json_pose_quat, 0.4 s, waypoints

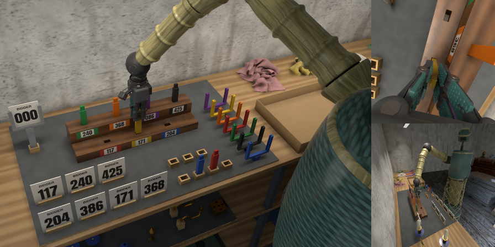R 840 -294 146, 0 -1 -100, 85 -52 1, 13. Base. Camera 152 632 1121, 35 -67 -66, -85 -52 8
{"arm": {"position": [0.840, -0.294, 0.146], "rotation": [0.004, 0.872, 0.490, 0.000], "gripper": 0.013}, "base": [0.000, 0.000, 0.000]}

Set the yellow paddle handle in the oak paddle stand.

{"arm": {"position": [0.840, -0.294, 0.120], "rotation": [0.004, 0.871, 0.491, 0.003], "gripper": 0.000}, "base": [0.000, 0.000, -0.001]}
